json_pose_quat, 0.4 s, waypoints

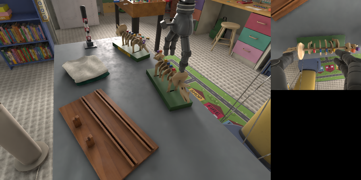R 625 -180 184, 0 5 -100, -4 -100 -5, 120, tips 0 -71 177, 15 71 178, -15 70 178. Camera 913 324 500, -17 -72 -67, -98 21 2
{"arm": {"position": [0.625, -0.180, 0.184], "rotation": [0.026, -1.000, 0.018, -0.001], "gripper": 0.120, "thumb": [0.000, -0.071, 0.177], "index": [0.015, 0.071, 0.178], "middle": [-0.015, 0.070, 0.178]}}

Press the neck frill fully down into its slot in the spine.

{"arm": {"position": [0.629, -0.211, 0.178], "rotation": [-0.060, -0.998, 0.010, -0.009], "gripper": 0.113, "thumb": [0.000, -0.072, 0.177], "index": [0.015, 0.070, 0.178], "middle": [-0.015, 0.071, 0.178]}}
